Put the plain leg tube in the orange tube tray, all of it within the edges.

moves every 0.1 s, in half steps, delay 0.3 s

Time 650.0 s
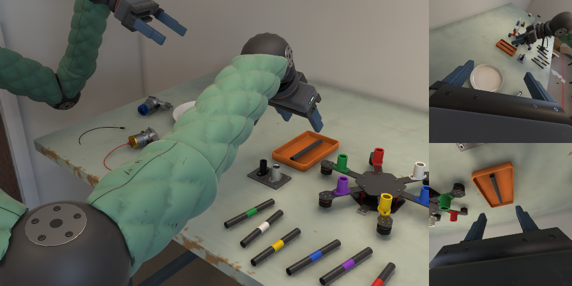C529 R545606465543577547427500568064e463575327 L478579514581548466467489406110e378645596

R494480497
R496490499
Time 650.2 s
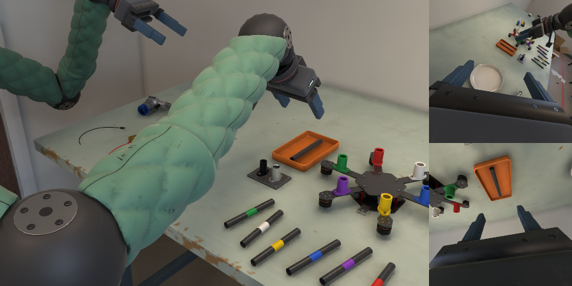C529 R544599463543577546427500568070e463571326 L478579514581548466467489406110e378645596

hold
hold
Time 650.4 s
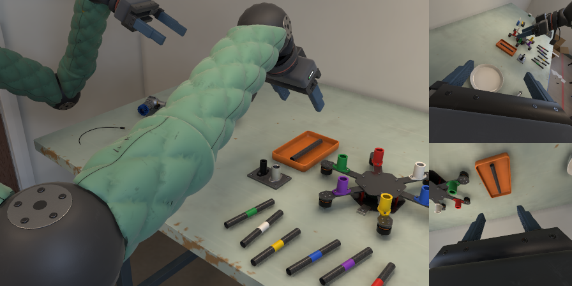C529 R543597463543577546427500568070e463570325 L478579514581548466467489406110e378645596

hold
hold
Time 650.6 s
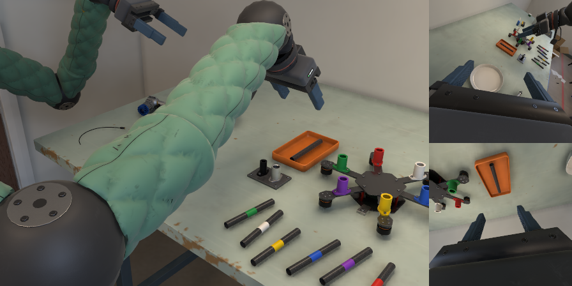C529 R543597463543577546427500568070e463570325 L478579514581548466467489406110e378645596

hold
hold
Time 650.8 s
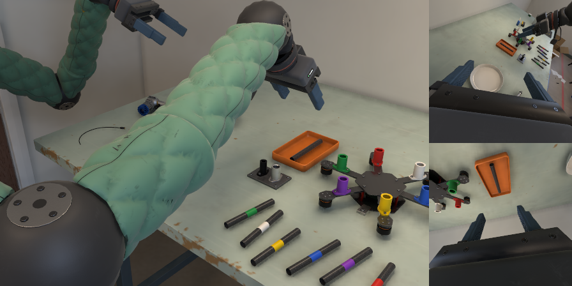C529 R543597463543577546427500568070e463570325 L478579514581548466467489406110e378645596

hold
hold
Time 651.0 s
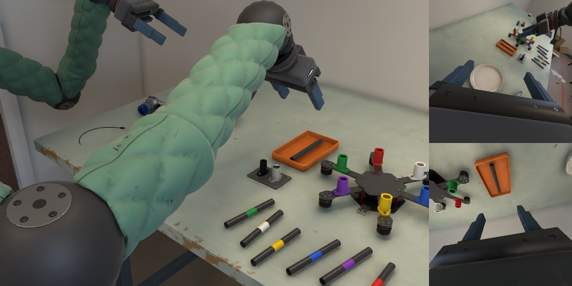C529 R543597463543577546427500568070e463570325 L478579514581548466467489406110e378645596

hold
hold
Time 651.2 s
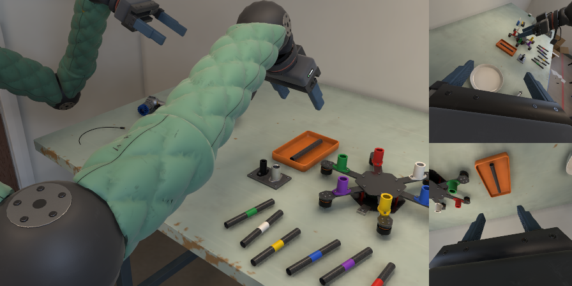C529 R543597463543577546427500568070e463570325 L478579514581548466467489406110e378645596

done
